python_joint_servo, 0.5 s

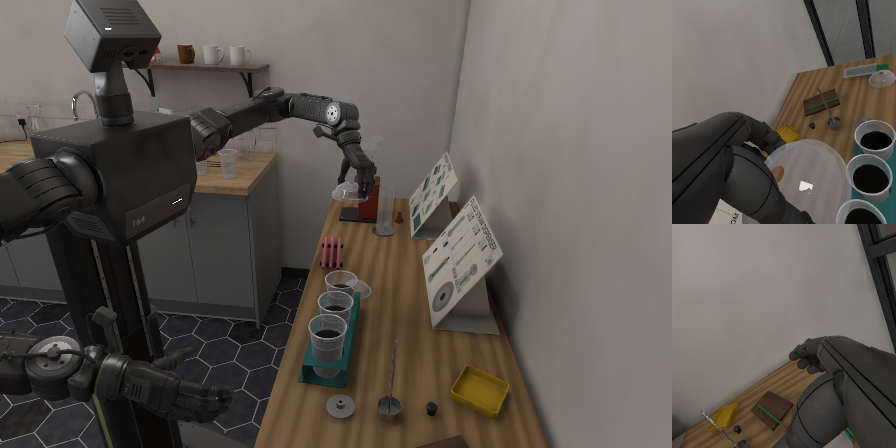R joints -47 73 20 127 -8 -5 150, 445 -277 321, 40 85 -34, 91 -42 1, 81, tips 13 -20 99, 18 98 99, 3 99 101, -10 99 97, -24 96 80. L joints -30 98 36 112 110 -55 -3, 458 318 410, -9 -15 -99, -87 49 0, 74, tips 12 6 104, 17 -80 105, 3 -82 106, -11 -76 102, -23 -79 90. Torso joints 928. Base. Camera 792 -658 808, -32 84 -43, 93 37 2
right.servo_j([-0.818, 1.272, 0.357, 2.219, -0.137, -0.082, 2.613])
right.gripper.move(0.081)
right.move_thumb(0.013, -0.020, 0.099)
right.move_index(0.018, 0.098, 0.099)
right.move_middle(0.003, 0.099, 0.101)
right.move_ring(-0.010, 0.099, 0.097)
right.move_little(-0.024, 0.096, 0.080)
left.servo_j([-0.532, 1.712, 0.625, 1.961, 1.918, -0.967, -0.048])
left.gripper.move(0.074)
left.move_thumb(0.012, 0.006, 0.104)
left.move_index(0.017, -0.080, 0.105)
left.move_middle(0.003, -0.082, 0.106)
left.move_ring(-0.011, -0.076, 0.102)
left.move_little(-0.023, -0.079, 0.090)
torso.move(0.928)
base.move(0.000, 0.000, 0.000)

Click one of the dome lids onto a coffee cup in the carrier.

right.servo_j([-0.816, 1.273, 0.355, 2.222, -0.137, -0.086, 2.613])
right.move_middle(0.003, 0.098, 0.101)
left.servo_j([-0.532, 1.710, 0.625, 1.959, 1.919, -0.969, -0.051])
left.gripper.move(0.060)
left.move_thumb(0.012, 0.002, 0.106)
left.move_index(0.017, -0.077, 0.106)
left.move_middle(0.003, -0.080, 0.106)
left.move_little(-0.024, -0.079, 0.091)
base.move(0.005, -0.054, 0.000)
